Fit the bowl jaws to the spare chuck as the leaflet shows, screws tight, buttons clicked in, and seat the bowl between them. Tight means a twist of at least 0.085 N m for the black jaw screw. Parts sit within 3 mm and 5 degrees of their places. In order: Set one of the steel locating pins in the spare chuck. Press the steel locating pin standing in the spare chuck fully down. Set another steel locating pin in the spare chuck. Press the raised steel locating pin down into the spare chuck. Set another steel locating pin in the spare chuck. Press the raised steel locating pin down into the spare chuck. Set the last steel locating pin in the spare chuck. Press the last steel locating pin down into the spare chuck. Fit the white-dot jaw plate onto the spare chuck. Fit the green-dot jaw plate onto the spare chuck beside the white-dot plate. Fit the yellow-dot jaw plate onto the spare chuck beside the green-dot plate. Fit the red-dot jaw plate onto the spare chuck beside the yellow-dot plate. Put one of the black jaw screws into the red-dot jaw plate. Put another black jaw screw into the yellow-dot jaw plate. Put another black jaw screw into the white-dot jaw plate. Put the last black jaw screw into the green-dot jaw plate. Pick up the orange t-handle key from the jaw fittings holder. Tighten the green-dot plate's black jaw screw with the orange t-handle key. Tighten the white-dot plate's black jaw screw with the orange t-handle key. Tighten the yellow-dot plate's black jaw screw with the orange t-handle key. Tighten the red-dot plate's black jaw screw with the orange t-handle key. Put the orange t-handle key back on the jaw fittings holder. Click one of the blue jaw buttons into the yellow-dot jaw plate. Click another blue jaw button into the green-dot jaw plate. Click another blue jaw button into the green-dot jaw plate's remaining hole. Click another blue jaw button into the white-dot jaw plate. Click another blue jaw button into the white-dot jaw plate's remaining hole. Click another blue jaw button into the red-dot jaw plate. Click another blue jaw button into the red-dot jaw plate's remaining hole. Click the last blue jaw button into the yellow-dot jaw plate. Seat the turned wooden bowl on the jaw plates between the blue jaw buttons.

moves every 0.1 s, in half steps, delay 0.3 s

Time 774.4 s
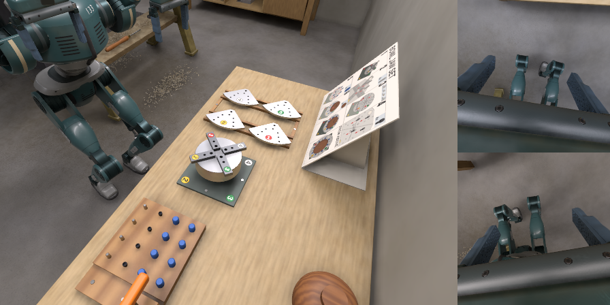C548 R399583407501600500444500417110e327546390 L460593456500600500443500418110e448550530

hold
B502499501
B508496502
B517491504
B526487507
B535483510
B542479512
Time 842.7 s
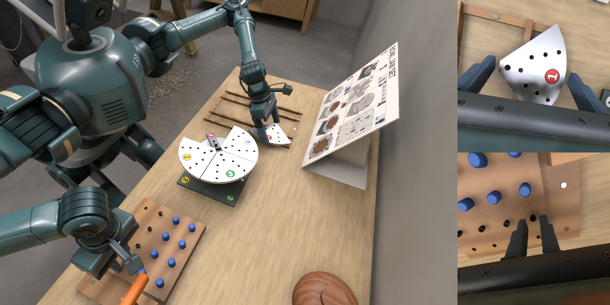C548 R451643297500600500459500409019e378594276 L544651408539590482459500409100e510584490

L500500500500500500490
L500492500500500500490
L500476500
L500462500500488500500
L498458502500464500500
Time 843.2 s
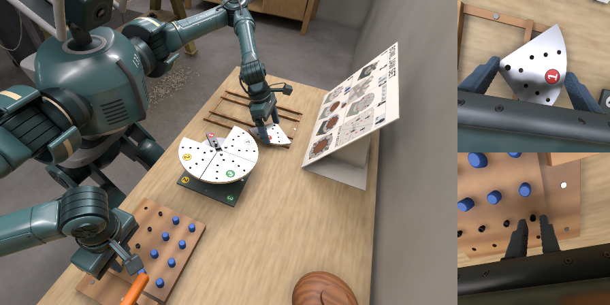C548 R451643297500600500459500409019e378594276 L544651408539591482459500409098e510584490

L497456503500444500500
L492456502500434500500
L487456499500432500500e507460447
L483460497500430500500e506460441
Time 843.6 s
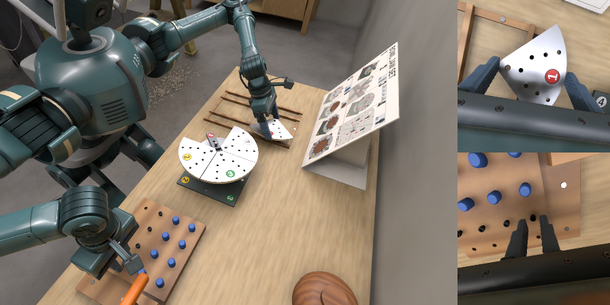C548 R451643297500600499459500409019e378594276 L544645408540591487470500405098e510581488

L478462494500430498500e504464442
L472464492500430498500e504470440
L467464491500432500500e500472441
L465468487500432500500e498474441
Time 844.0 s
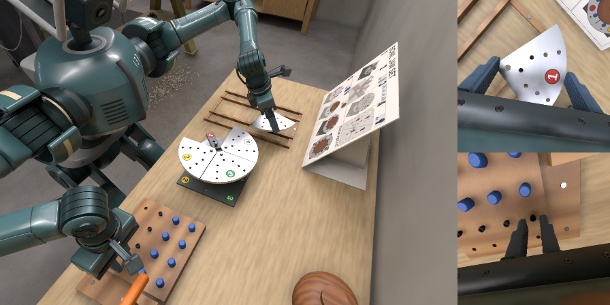C548 R451643297500600499459500409019e378594276 L542636408541591507518500402098e511574478

L462472486500430500500e498478443
L457472482500430498500e494476444
L455474481500430498500e484466446
L453476479500430500500e481466449
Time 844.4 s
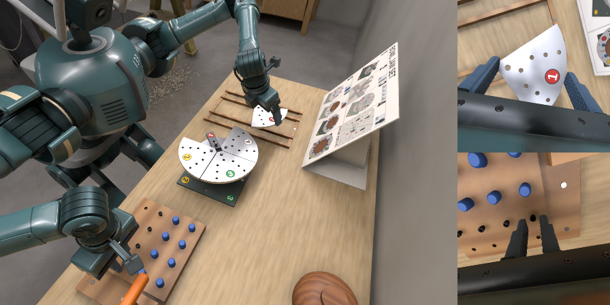C548 R451644297500600499459500409019e378594276 L535629406533591527563500422098e512568465

L452478477500430500500e484476454
L450482476500432500500e490486461
L449484474500432500500e491490467
L449486474500430500500
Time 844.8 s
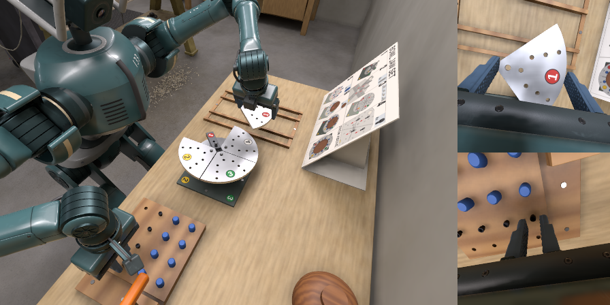C548 R451643297500600500459500409019e378594276 L526624402516590540593500463098e509562454

L451488474500430498500
L451490474500430498500
L451490474500430500500
L453494473500430500500
